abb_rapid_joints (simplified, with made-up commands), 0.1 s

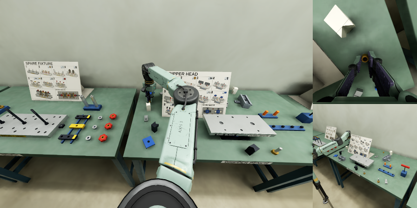R joints 23 100 -98 58 -78 89 -116, 884 67 28, 0 0 -100, 50 86 0, 18. Torso joints 619. Base. Head 1 41. Camera 240 2 537, 76 2 -65, 2 -100 0
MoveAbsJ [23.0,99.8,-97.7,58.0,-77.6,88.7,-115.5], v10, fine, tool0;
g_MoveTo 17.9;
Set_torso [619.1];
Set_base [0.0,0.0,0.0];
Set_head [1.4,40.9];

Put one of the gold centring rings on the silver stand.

MoveAbsJ [23.0,100.0,-97.6,57.9,-77.5,88.9,-115.6], v10, fine, tool0;
g_MoveTo 0.0;
Set_base [0.0,-0.2,0.0];
